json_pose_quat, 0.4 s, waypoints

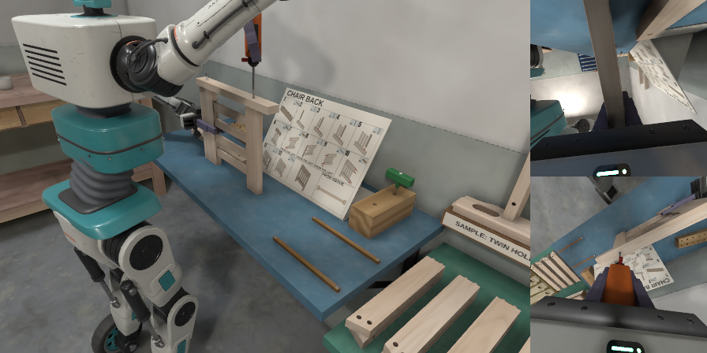R 344 -259 415, 15 -18 -97, 78 62 0, 42. L 395 -45 140, -26 -97 1, 97 -26 0, 20. Base. Camera -370 -837 563, 69 53 -49, 61 -79 1
{"right": {"position": [0.344, -0.259, 0.415], "rotation": [0.106, 0.433, 0.894, -0.051], "gripper": 0.042}, "left": {"position": [0.395, -0.045, 0.140], "rotation": [0.431, 0.560, 0.429, -0.563], "gripper": 0.020}, "base": [0.000, 0.000, 0.000]}

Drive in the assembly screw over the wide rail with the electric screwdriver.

{"right": {"position": [0.343, -0.258, 0.423], "rotation": [0.107, 0.433, 0.894, -0.050], "gripper": 0.032}, "left": {"rotation": [0.428, 0.563, 0.426, -0.564], "gripper": 0.000}}
